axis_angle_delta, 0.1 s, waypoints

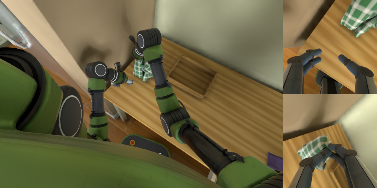R 591 198 973, 70 8 -71, 63 -55 55, 0, tips 0 -5 145, 12 4 148, -12 1 146. L 406 258 867, 27 4 -96, 30 -95 5, 43, tips 0 31 145, 12 -29 147, -12 -29 146. Base. Head 21 65. Camera 89 23 1543, 39 15 -91, 36 -93 0

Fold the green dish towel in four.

right position: 0.1 0.1 4.3; rotation: 0.95 -0.13 -0.30 11.9; thumb: 0.0 2.9 -1.9; index: 0.0 -2.8 -1.6; middle: 0.0 -2.3 -1.4
left position: 0.1 0.0 0.0; gripper: 4.4; thumb: 0.0 0.0 0.0; index: 0.0 0.0 0.0; middle: 0.0 0.0 0.0
base: 0.0 0.0 0.0
